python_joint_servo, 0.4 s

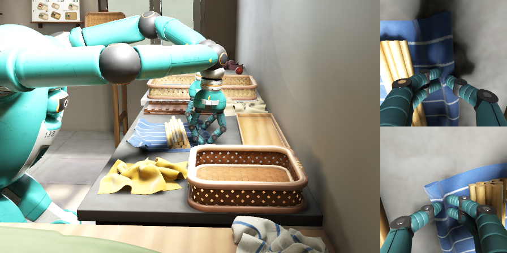R joints 120 46 -81 70 100 -91 -129, 605 -99 17, -7 0 -100, -100 1 7, 6, tips 0 -11 144, 12 13 146, -12 12 146. L joints 134 40 -103 71 -63 77 52, 586 48 17, -7 -1 -100, 100 -1 -7, 5, tips 0 11 143, 12 -11 145, -12 -12 145. Torso joints 330. Base. Camera 609 -1269 391, -4 96 -27, 100 4 0
right.servo_j([2.100, 0.795, -1.406, 1.223, 1.739, -1.580, -2.249])
right.gripper.move(0.006)
right.move_thumb(0.000, -0.011, 0.144)
right.move_index(0.012, 0.013, 0.146)
right.move_middle(-0.012, 0.012, 0.146)
left.servo_j([2.337, 0.705, -1.802, 1.246, -1.096, 1.349, 0.909])
left.gripper.move(0.005)
left.move_thumb(0.000, 0.011, 0.143)
left.move_index(0.012, -0.011, 0.145)
left.move_middle(-0.012, -0.012, 0.145)
torso.move(0.330)
base.move(0.000, 0.000, 0.000)

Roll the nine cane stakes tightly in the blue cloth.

right.servo_j([2.095, 0.806, -1.406, 1.252, 1.735, -1.573, -2.232])
right.gripper.move(0.000)
right.move_thumb(0.000, -0.007, 0.145)
right.move_index(0.012, 0.008, 0.146)
right.move_middle(-0.012, 0.006, 0.146)
left.servo_j([2.339, 0.717, -1.807, 1.281, -1.104, 1.335, 0.930])
left.gripper.move(0.000)
left.move_thumb(0.000, 0.008, 0.146)
left.move_index(0.012, -0.005, 0.147)
left.move_middle(-0.012, -0.006, 0.147)
